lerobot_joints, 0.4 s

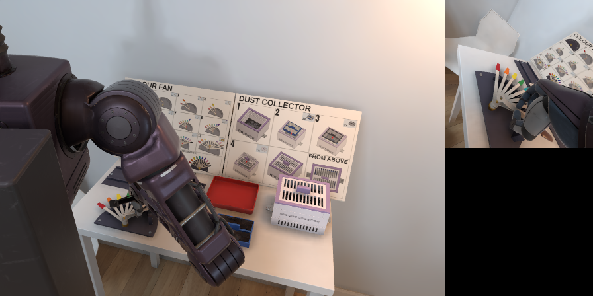R joints -11 29 -29 121 7 -59 23, 341 -96 44, 1 4 -100, 95 32 2, 0, tips 15 29 90, 16 46 92, 5 37 53, -8 35 49, -17 32 45. Torso joints 787. Base. Camera -359 -264 722, 83 -8 -55, -7 -100 5
{"j1.pos": -11.2, "j2.pos": 29.3, "j3.pos": -29.4, "j4.pos": 120.8, "j5.pos": 6.8, "j6.pos": -59.0, "j7.pos": 23.1, "grip.pos": 0, "thumb_x.pos": 14.6, "thumb_y.pos": 29.4, "thumb_z.pos": 90.5, "index_x.pos": 15.5, "index_y.pos": 45.8, "index_z.pos": 92.0, "middle_x.pos": 5.2, "middle_y.pos": 36.9, "middle_z.pos": 53.0, "ring_x.pos": -8.3, "ring_y.pos": 34.8, "ring_z.pos": 48.5, "little_x.pos": -17.3, "little_y.pos": 31.9, "little_z.pos": 45.5, "t1.pos": 787.4, "forward.pos": 0.0, "left.pos": 0.0, "turn_left.pos": 0.0}

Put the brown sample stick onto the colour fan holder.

{"j1.pos": -11.3, "j2.pos": 28.8, "j3.pos": -29.7, "j4.pos": 118.8, "j5.pos": 6.0, "j6.pos": -57.5, "j7.pos": 22.9, "grip.pos": 0, "thumb_x.pos": 15.5, "thumb_y.pos": 35.1, "thumb_z.pos": 87.7, "index_x.pos": 16.8, "index_y.pos": 41.1, "index_z.pos": 89.5, "middle_x.pos": 5.1, "middle_y.pos": 36.9, "middle_z.pos": 53.0, "ring_x.pos": -8.4, "ring_y.pos": 34.9, "ring_z.pos": 48.0, "little_x.pos": -16.8, "little_y.pos": 31.9, "little_z.pos": 45.8, "t1.pos": 787.4, "forward.pos": 0.1, "left.pos": -0.1, "turn_left.pos": 0.0}
